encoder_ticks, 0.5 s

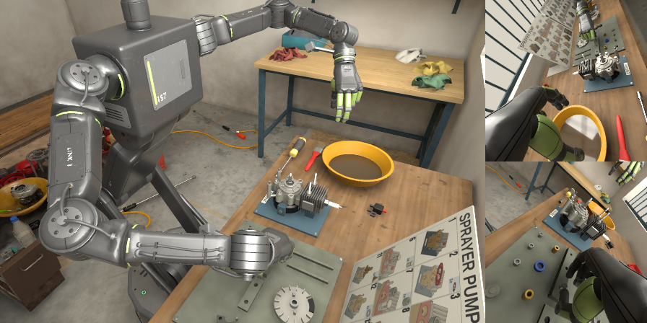R joints 53 45 -61 78 103 -70 -71, 488 -197 856, -1 7 -100, 0 100 7, 10, tips 17 29 106, 18 65 108, 6 44 75, -10 40 66, -22 39 59. L joints 106 66 -108 95 119 -55 -40, 493 277 1029, 0 -1 -100, -49 87 -1, 77, tips 15 -1 124, 24 -92 125, 6 -93 125, -10 -41 66, -21 -39 60. Torso joints 449. Base. Camera 662 -599 1476, -40 69 -60, 87 49 -2
2650,2562,1359,2939,3225,1255,1241,10,17,29,106,18,65,108,6,44,75,-10,40,66,-22,39,59,3252,2793,821,3134,3406,1421,1592,77,15,-1,124,24,-92,125,6,-93,125,-10,-41,66,-21,-39,60,449,0,0,2048

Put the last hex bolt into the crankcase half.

2642,2555,1359,2927,3221,1262,1230,10,17,29,106,18,65,107,6,44,75,-10,40,66,-21,39,59,3252,2793,821,3134,3406,1421,1592,77,15,-1,125,24,-93,126,6,-93,126,-10,-41,65,-21,-39,59,449,0,0,2048
